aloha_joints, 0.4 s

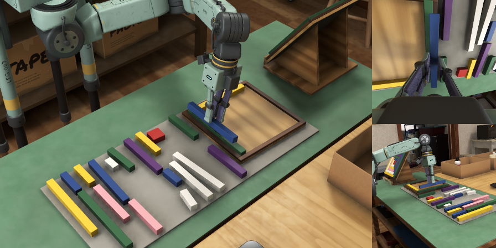R joints -77 96 75 101 -109 -99 -26, 667 170 878, -1 -19 -98, -3 -98 19, 17. Torso joints 569. Base. Camera 1419 -580 1769, -57 50 -66, 66 75 0
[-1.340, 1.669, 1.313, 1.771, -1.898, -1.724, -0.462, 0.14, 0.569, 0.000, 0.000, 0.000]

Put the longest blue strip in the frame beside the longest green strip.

[-1.340, 1.638, 1.319, 1.641, -1.912, -1.742, -0.330, 0.09, 0.568, 0.000, 0.000, 0.000]
